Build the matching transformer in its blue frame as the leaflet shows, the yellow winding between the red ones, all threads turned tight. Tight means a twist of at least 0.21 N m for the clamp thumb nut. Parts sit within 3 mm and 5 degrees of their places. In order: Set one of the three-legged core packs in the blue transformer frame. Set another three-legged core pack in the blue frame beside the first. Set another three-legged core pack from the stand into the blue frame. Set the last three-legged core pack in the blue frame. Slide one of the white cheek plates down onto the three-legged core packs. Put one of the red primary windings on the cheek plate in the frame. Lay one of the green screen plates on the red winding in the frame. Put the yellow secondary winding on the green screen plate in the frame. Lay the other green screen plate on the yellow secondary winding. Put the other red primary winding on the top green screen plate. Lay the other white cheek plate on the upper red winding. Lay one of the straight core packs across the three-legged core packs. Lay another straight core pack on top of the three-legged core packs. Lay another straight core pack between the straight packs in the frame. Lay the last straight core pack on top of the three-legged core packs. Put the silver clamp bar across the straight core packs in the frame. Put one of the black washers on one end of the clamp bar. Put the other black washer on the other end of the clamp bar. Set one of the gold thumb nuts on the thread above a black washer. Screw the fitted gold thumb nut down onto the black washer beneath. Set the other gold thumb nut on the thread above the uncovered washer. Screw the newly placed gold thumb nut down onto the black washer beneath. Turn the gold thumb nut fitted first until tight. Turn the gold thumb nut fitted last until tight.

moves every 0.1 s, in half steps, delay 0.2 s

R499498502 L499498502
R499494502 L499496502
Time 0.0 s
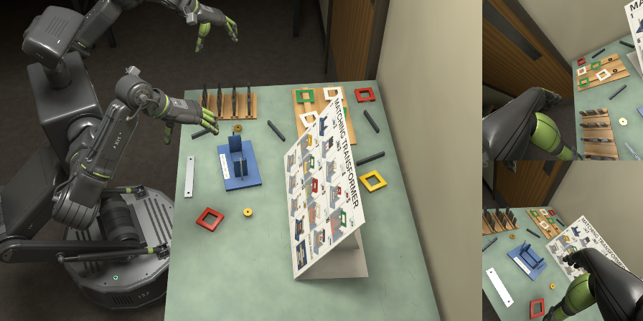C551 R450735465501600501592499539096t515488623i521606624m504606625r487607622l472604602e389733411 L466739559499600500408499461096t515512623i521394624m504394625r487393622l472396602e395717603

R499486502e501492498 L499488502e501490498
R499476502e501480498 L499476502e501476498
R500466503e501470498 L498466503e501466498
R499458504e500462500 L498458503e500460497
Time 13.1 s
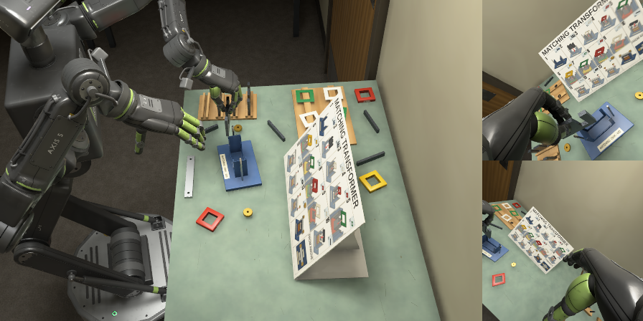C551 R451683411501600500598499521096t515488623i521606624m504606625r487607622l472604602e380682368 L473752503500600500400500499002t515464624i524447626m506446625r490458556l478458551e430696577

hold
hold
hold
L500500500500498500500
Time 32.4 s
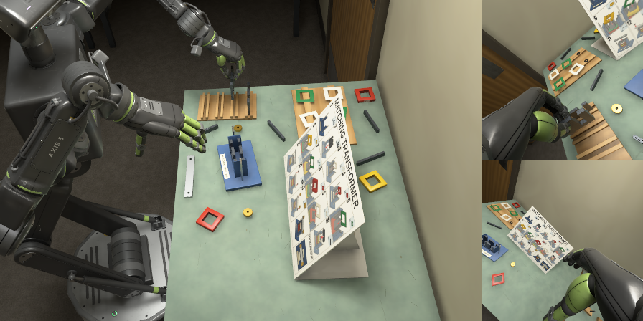C551 R451683410501600501598499521096t515488623i521606624m504606625r487607622l472604602e381682367 L473771562499600500400499502002t515461625i524443625m507443625r491459558l479460553e397701616

hold
L503492502r500499499l500499499
L525472510500498500500
L550454511500496500500
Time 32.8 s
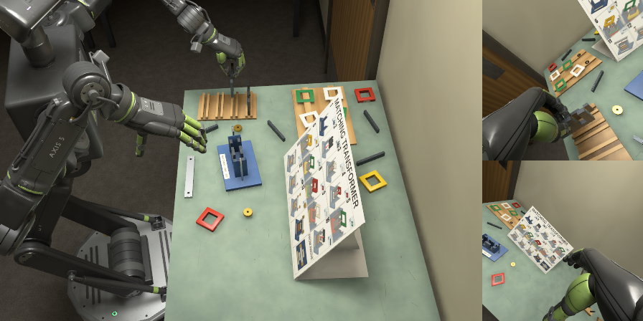C551 R451683410501600501598499521096t515488623i521606624m504606625r487607622l472604602e381682367 L474771562498600500400498502002t515461625i524443625m507443625r490458557l478459552e397701616

L561462479500494497500
L558484441500492497500e569488447
L538496411501492498500e574490436
L520496399501494498500e566488434
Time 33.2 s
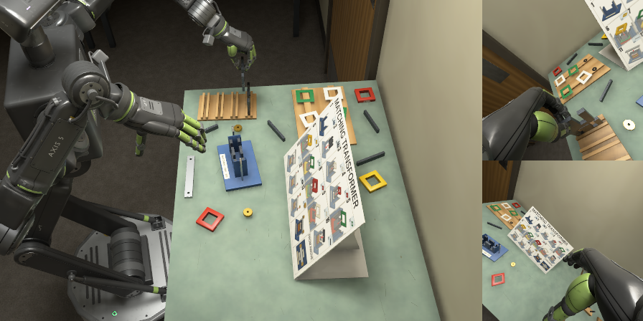C551 R451683410501600501598499521096t515488623i521606624m504606625r487607622l472604602e381682367 L486765558499600500400499498002t515461625i524443625m507443625r490458556l478458551e406698609

L506496394500494497500e561494434
L500496394500492497500e559494427
L502496393500492497500e556498424
L502498393498494499500e551502421
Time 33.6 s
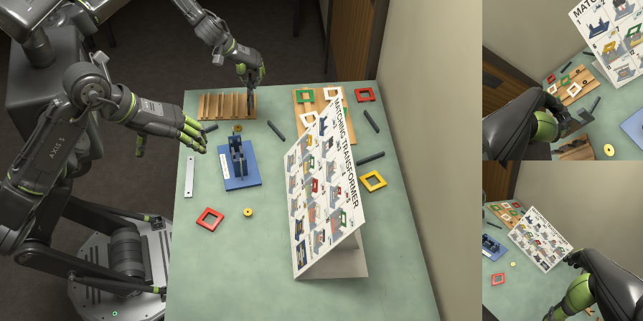C551 R451683409501600501598499521096t515488623i521606624m504606625r487607622l472604602e381682367 L489765536500600500400500492002t515461625i524443625m507443625r490458556l478458551e420696594

L500496394498494499500e546498414
L492496395500494497500e541500410
L480494399500494497500e533498414
L462498408500494497500e525498421
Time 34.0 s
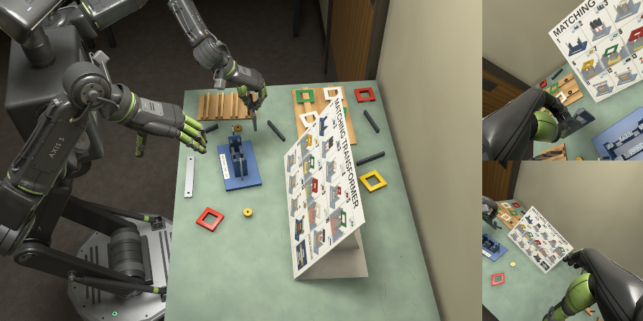C551 R451684409500600501598499521096t515488623i521606624m504606625r487607622l472604602e380682367 L489765513501600500401501488002t515461625i524443625m507443625r490458556l478458551e430696576

L440512434500494500500e515502444
L429524461500494500500e509506469
L450518487
hold
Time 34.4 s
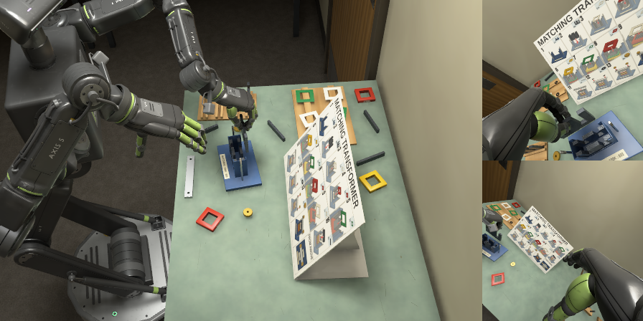C551 R451684409500600501598499521096t515488623i521606624m504606625r487607622l472604602e380682367 L479768497502600501401502483002t515461625i524443625m507443625r490458556l478458551e433696564

L498498503
hold
hold
hold
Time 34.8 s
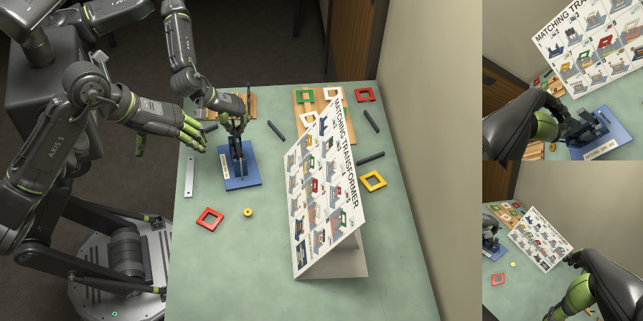C551 R451684410500600501598499521096t515488623i521606624m504606625r487607622l472604602e381682367 L477769497502600501402502483002t515461625i524443625m507443625r490458556l478458551e434697564

L496504502500502497500
L496512502
L496518502
L499520502
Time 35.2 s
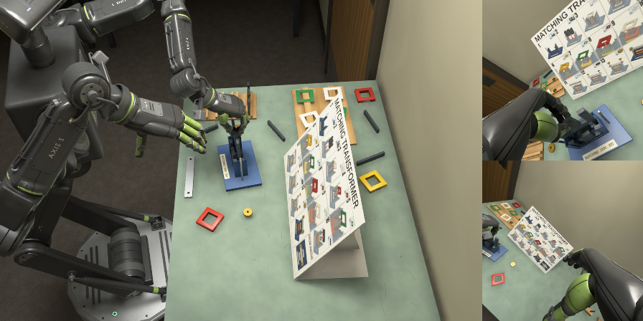C551 R451684409501600501598499521096t515488623i521606624m504606625r487607622l472604602e380682367 L476771497503600500401503483002t515461625i524443625m507443625r490458556l478458551e434698564

L499536502t502478491i497512495m499511495r500499499
L497552500
L496552502e506530489
L497540500e504520488
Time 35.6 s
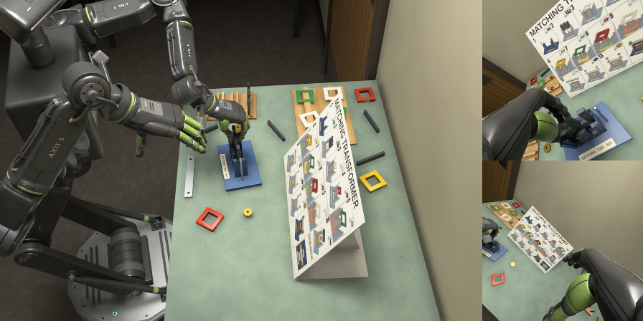C551 R451684409501600501598499521096t515488623i521606624m504606625r487607622l472604602e381682367 L476779497503600501401503484002t515461625i523443625m507443626r490457556l478458551e435703563

L497528500
L497516500
L499506502
hold
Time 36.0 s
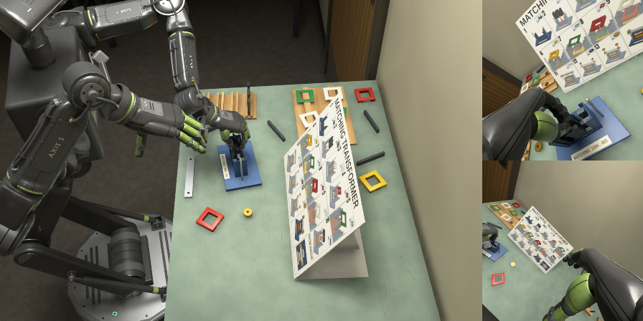C551 R451683410501600501598499521096t515488623i521606624m504606625r487607622l472604602e380682368 L476786496503600501401503484002t515461625i523443625m507443626r490457556l478458551e436707561

hold
hold
L496496502t501489496i499506498m499506497
Lt500499500i500501500m500501500
Lt500502500i500498500m500498500
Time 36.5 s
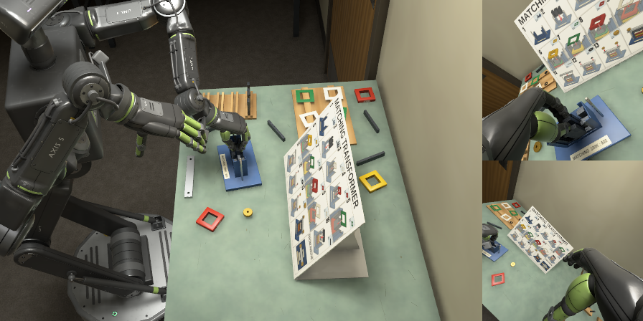C551 R451684409501600501598499521096t515488623i521606624m504606625r487607622l472604602e380682368 L476787497503600500401503484003t515461625i523443625m507443626r490457556l478458551e436707561

Lt500504500i500496500m500496500
Lt500507499i500494499m500494499r500501502l500501501
Lt500506500i500497500m500497500r500502506l500500503
Lr500501504l500501503
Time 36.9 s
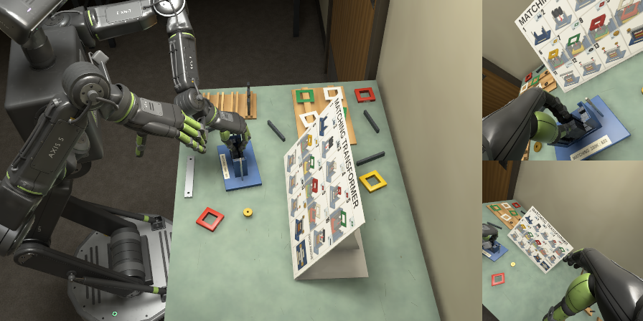C551 R451683409501600501598499521096t515488623i521606624m504606625r487607622l472604602e380682367 L476786496503600500401503484011t515465625i523439625m507439626r490457556l478458551e436707562

Lr500502504l501502506
L499498502499500502500t500512500i500489500m499489500r500501505
L500494503501500506500t500514500i500486500m499486500l500500503
L499494504501498508500l500500502
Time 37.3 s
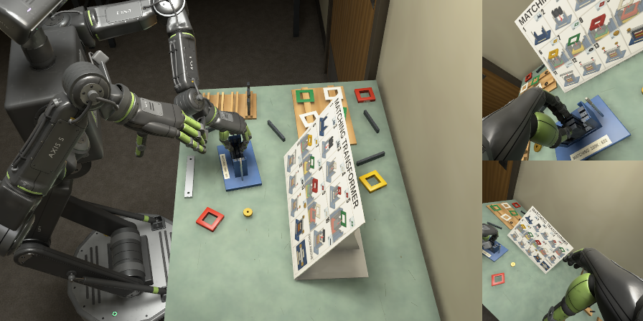C551 R451684409501600501598499521096t515488623i521606624m504606625r487607622l472604602e380682368 L476787497503600500401503484019t515470625i523436625m507436626r490460562l479461557e436707562

Lr500500502
L497510500
L497532500
L497544500
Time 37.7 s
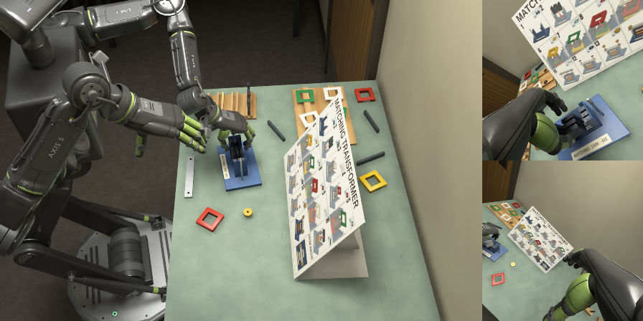C551 R451684409501600501598499521096t515488623i521606624m504606625r487607622l472604602e380682368 L476787497499600501402499483043t514482625i523424625m506424626r490460566l478461559e436707562

L499538502
L499522502t501494500i500505500m500506500
L500508503
L503500502t500486500i500512500m500513500
